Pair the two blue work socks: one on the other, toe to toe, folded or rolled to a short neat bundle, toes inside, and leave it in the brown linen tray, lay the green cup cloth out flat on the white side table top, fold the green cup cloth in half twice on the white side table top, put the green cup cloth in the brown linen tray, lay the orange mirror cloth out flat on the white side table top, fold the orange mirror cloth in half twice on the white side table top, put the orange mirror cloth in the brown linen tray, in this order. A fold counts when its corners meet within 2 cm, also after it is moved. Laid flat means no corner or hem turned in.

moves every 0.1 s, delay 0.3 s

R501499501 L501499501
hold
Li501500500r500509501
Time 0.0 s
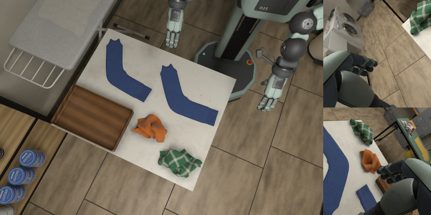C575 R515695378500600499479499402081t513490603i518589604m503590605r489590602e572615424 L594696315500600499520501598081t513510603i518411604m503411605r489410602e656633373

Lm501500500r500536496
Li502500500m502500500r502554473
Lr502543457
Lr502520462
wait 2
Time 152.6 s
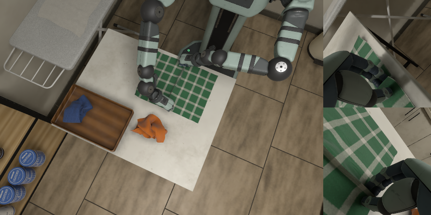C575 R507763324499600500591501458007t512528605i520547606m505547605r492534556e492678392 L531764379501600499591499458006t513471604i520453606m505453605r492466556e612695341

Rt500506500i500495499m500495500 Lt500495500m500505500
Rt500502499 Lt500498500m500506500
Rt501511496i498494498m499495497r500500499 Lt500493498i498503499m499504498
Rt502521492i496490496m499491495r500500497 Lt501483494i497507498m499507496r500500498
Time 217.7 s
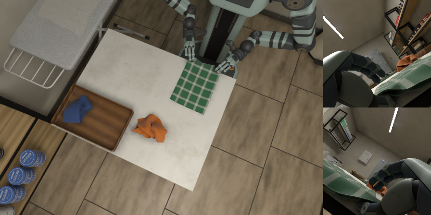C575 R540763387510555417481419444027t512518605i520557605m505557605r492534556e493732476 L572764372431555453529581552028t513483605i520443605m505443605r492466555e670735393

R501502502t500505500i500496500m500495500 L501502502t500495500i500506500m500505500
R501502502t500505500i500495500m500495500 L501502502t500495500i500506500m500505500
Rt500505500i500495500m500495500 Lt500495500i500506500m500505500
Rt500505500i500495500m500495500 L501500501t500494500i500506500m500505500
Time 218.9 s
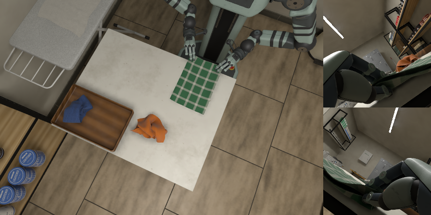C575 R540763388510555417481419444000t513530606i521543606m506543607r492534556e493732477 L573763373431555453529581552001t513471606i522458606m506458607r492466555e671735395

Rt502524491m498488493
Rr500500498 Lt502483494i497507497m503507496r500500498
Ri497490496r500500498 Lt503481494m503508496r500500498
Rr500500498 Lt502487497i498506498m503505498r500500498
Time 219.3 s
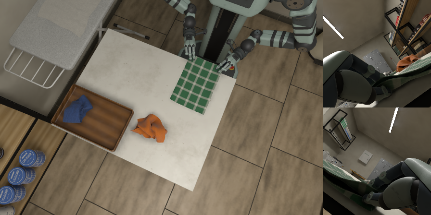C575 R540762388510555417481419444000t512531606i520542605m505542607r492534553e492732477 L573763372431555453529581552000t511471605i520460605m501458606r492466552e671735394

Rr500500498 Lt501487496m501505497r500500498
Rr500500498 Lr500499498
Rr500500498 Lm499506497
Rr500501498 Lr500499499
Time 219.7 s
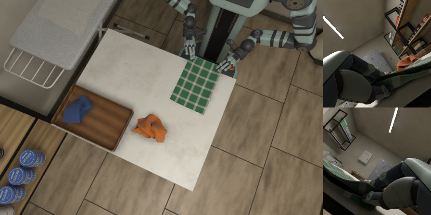C575 R540762388510555417481419444000t513531606i520542605m507542607r492534551e493732477 L573763372431555453529581552000t513470606i521458605m506458606r492466550e671735394

R501498500r500501498 L500498500r500499499
R500493499 L500493500t501486496
R499488499r500501499 L500488499r500499499
R499487498r500501499e497496503 L500487498t501485495i497507497
R500489498 L499488498m499507496
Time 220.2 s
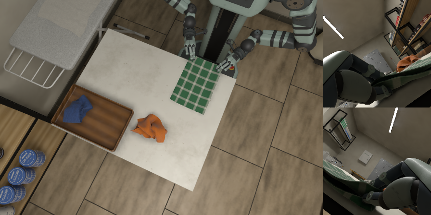C575 R540761388510555417481419444000t513531606i520542605m507542607r492535548e492732477 L573762372431555453529581552000t513471606i521459605m506458606r492464548e671734394

R500493500 Lt501484495
hold
hold
Lt501484495
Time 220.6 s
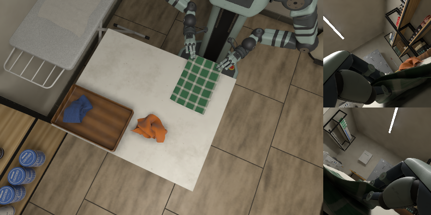C575 R540757387510555417481419444000t513531606i520542605m507542607r492536547e491730478 L572758372431555453529581552000t512470606i520458605m506458606r492464547e672733393

R500501500 Li497508497m499508496
R501506501 Lt501483494
R502512503 Lm498508496
R502514504 Lt501482494i498509497
R502513504
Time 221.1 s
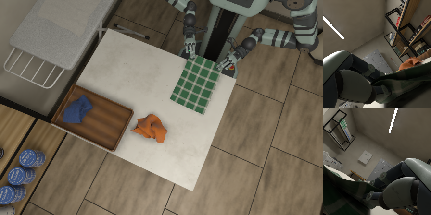C575 R540758387510555417481419444000t513531606i520542605m507542607r492536547e491730477 L572758372431555453529581551000t513470606i520458605m507458606r492464547e672733393

hold
Lt502481493m499509495
R500500501
Lt501480493i496509496
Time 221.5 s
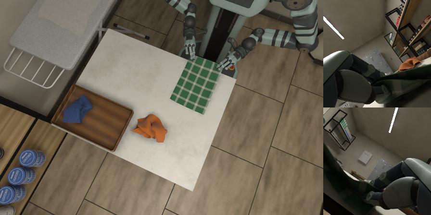C575 R541763388510555417481419444000t513531606i520542605m507542607r492536547e493732477 L572758372431555453529581552000t513470606i521459605m506458606r492464547e672733393

Lt501480493m497509495
R500500500t502523491i497491496m497489494
R500498499t501513495i499499499m498496496r500499503 Lt501479492i496510496m498510495
R500497498t500500498i501508500m500507498r500498506 Lt502479492
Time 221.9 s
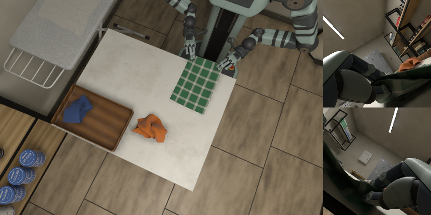C575 R540763389510555417481419444000t513531606i520542605m507542607r492536547e493732478 L572758372431555453529581552000t513470606i521459605m507458606r492464547e672733393

R500497498t501494499i501512501m501512499r500499506 Li495510496
R499497499t501492499i501513499m500512499r500499505 Lt501478491m497510494
R499497499t500493500i500509499m500507500r500499503 Lt501477491
R500498499i500503500 Li495510496m497511494
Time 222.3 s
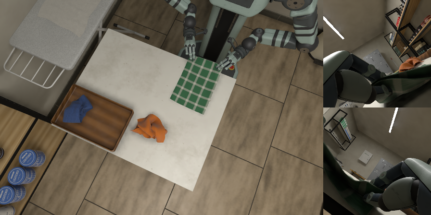C575 R540762388510555417481419444004t512530604i520547606m506548605r492534552e493732477 L572758372431555453529581552000t513470606i522460605m507458606r492464547e672733393

R500498499t500499500r500500501
hold
Li498511495
hold
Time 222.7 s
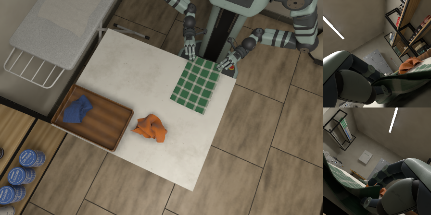C575 R540761387510555417481419444019t513524604i520555606m506555605r492533555e492731477 L572758372431555453529581551000t512470606i518459605m507459606r492464547e672733393

hold
hold
hold
R504499508
R509499516
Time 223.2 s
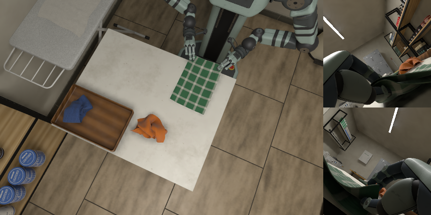C575 R540761387510555417481419444018t513524604i520554606m506555605r492534555e492731477 L572758372431555453529581551000t512471606i515459605m507460606r492464547e672733393

R515499523 L501499501
R518499523e512502514
R514499515
R505500506
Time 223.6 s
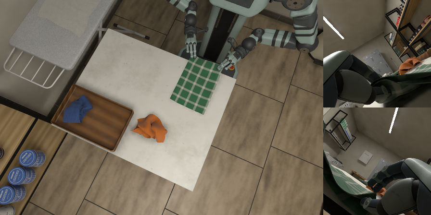C575 R543761393510555417481419444018t513524604i520554606m506555605r492534555e494731479 L572758372431555453529581551000t512471606i515459605m506460606r492464547e672733393

hold
hold
hold
R513498491501500500500t500498500i500503500m500502500
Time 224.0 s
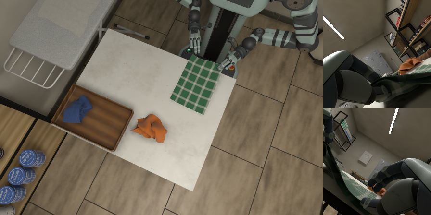C575 R547761397510555417481419444018t513524604i520554606m506555605r492534555e496732482 L572757372431555453529581551000t512471606i515459605m506460606r492464547e672733393

R524497483502500499500t500494500i500506500m500506500
R523497482502500499500t500491500i500509500m500509500
R516498486t500489500i500510500m500510500
R508499493501500500500t500489500i500511500m500510500
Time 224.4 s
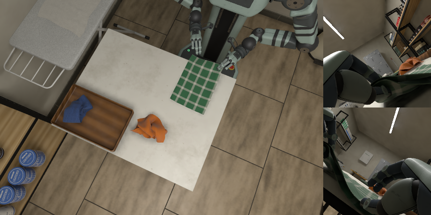C575 R551760393511556418480420443023t513522604i520557606m506557605r492534555e500735480 L572757372431555453529581551000t512471606i515459605m506460606r492464547e672733393

Lm498509495
R500499501
hold
hold
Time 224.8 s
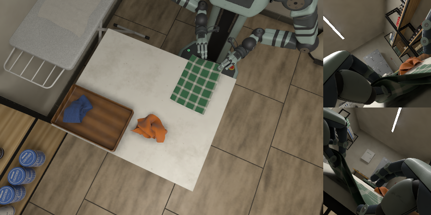C575 R555760389511557419480421442047t513510605i520570606m506569605r492534555e503738477 L572757372431555453529581552000t511470606i515459605m505459606r492464547e672733393

hold
R502506495499500500500
R504512490497500501500
R502511486
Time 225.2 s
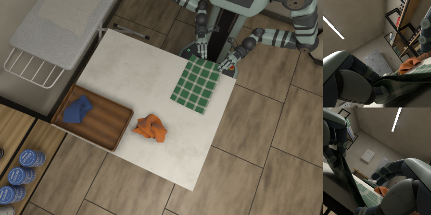C575 R555760390511557419480421442050t513508604i520571606m506570605r492534555e503738477 L572757372431555453529581552000t511470605i514458605m502460606r492464547e672733393

R498506484e504504493
R494502483499500500500
R493500484
R492497487
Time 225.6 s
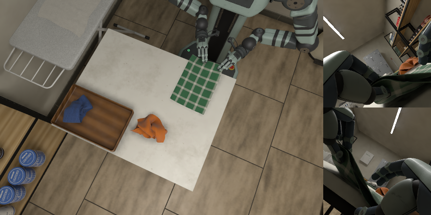C575 R556764384510555417481419444050t513508604i520571606m506570605r492534555e505740474 L572757372431555453529581552000t511470605i514458605m502460606r492464547e672733393

R492495492
R491494498 L500500500
R491493503 L500501501
R489494505 L500502501
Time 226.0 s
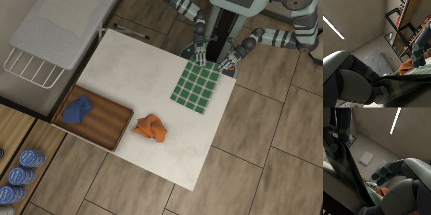C575 R553763378510554417481419445050t513508604i520571606m506570605r492534555e503740471 L572757372431555453529581552000t511470605i514458605m502460606r492464547e672733393

R487496506 L500503501
R486497506 L500504501
R487497506 L500504501
R488497506 L501505501
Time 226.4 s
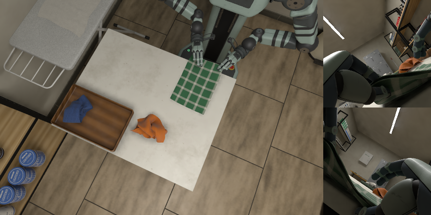C575 R548761380510554417481419445050t513508604i520571606m506570605r492534555e499737472 L572758372431555453529581552000t511470605i514458605m502460606r492464547e672733393

R488497506 L501505501
R489497505 L500504501
R490498504 L500503501
R494499503e496495505
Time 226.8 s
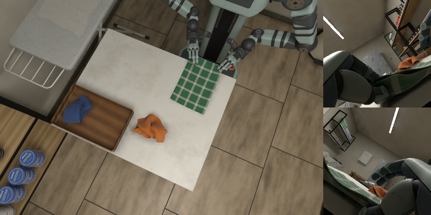C575 R543760382510554417481419445050t513508604i520571606m506570605r492534555e494734474 L572760372431555453529581552000t511470605i514458605m502460606r492464547e671734393

R498499502e499498504
Re500499502
hold
hold
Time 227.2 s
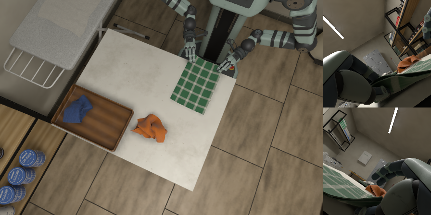C575 R540759383510554417481419445050t513508604i520571606m506570605r492534555e492732475 L572761372431555453529581552000t511470605i514458605m502460606r492464547e671734393

hold
R501501502t500504500i500498500m500497500
R501502503t500506500i500496500m500495500
R502502503
R502501503t500505500i500496500m500495500
R501501503t500504500i500495500m500495500
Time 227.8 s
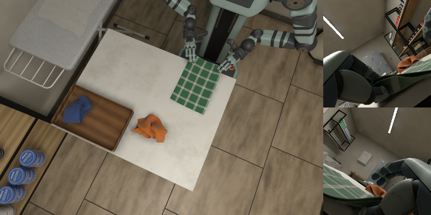C575 R540759384510554417481419445047t513510605i520570606m506569605r492534555e493732475 L572761372431555453529581552000t511470605i514458605m502460606r492464547e671734393

R501501503t500504500i500495500m500495500
R501501503t500504500i500494500m500495500
R501501503t500504500i500494500m500495500
R501501503t500504500i500494500m500495500
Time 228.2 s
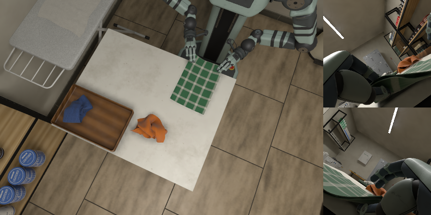C575 R541760385510554417481419445035t513516605i520564606m506563605r492534555e493732476 L572761372431555453529581552000t511470605i514458605m502460606r492464547e671734393

R501502502t500504500i500494500m500495500
R501502502t500504500i500493500m500495500
R501502502t500505500i500493500m500495500
R501502502t500505500i500493500m500495500
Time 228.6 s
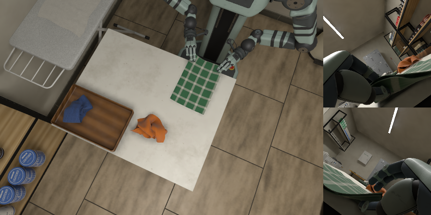C575 R541761386510554417481419445024t513520605i520557606m506556605r492534555e493732476 L572761372431555453529581552000t511470605i514458605m502460606r492464547e671734393

R501501502t500505500i500493499m500495500
Rt500505500i500493499m500495500
R500497501t500505500i500494500m500495500
R500496500t500505500i500495500m500495500
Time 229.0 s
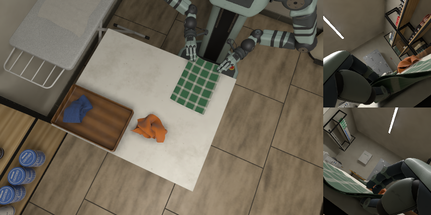C575 R541762386510554417481419445012t513525605i520549606m506550605r492534555e494732477 L572761372431555453529581552000t511470605i514458605m502460606r492464547e671734393

R500496500t500505500i500495499m500495500
R500496500t499506500i500495499m500494500
R500496501t499508499m500493499
Rt500509497i498495498m499495497
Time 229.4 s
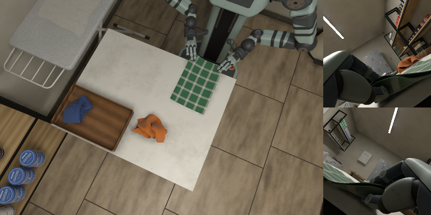C575 R541761387510554417481419445001t513530605i521543606m506545606r492534555e493732477 L572761372431555453529581552000t511470605i514458605m502460606r492464547e671734393

Rt501517494i496492497m498492495r500500498
Rt502523491i495489495m498489493
Rt502523491r500500497
hold
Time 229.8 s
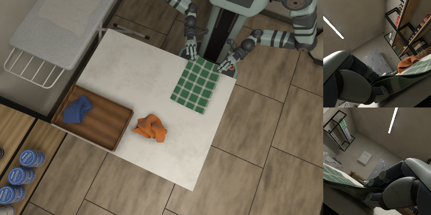C575 R541760387510554417481419445000t513530606i521541605m506543607r492534555e493732477 L572761372431555453529581552000t511470605i514458605m502460606r492464547e671734393

Rr500500498
R500500499502500499500r500500498 L500500500502502499500
R500500498507499497500r500500498 L499500497507506497500
R498499495511499496500r500500498 L498497493511510494500
